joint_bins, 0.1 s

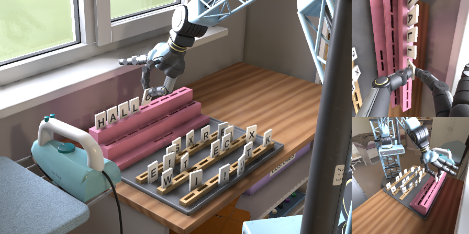R joints -6 39 16 87 8 30 -28, 869 306 179, 33 35 -88, 71 52 48, 1, tips 0 -7 175, 30 127 155, 0 18 179, -30 127 155. Torso joints 425. Camera -621 545 823, 88 -19 -44, -20 -98 2

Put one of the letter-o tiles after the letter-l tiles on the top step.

127 129 128 127 128 128 128 0 128 128 128 128 128 128 128 128 128 128 128 128 128
